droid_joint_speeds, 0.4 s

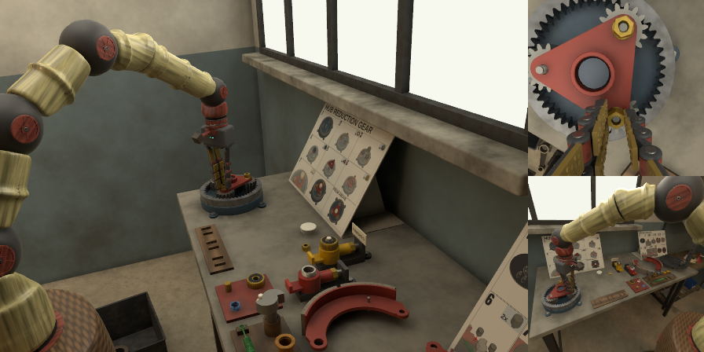R joints -19 29 23 68 0 59 5, 689 228 897, 0 0 -100, 24 -97 0, 18. Torso joints 121. Camera 21 -829 1432, 57 73 -39, 76 -64 -8

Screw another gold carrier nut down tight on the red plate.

[0.00, 0.00, 0.00, 0.00, 0.00, 0.00, 2.03, 0.94, 0.000]
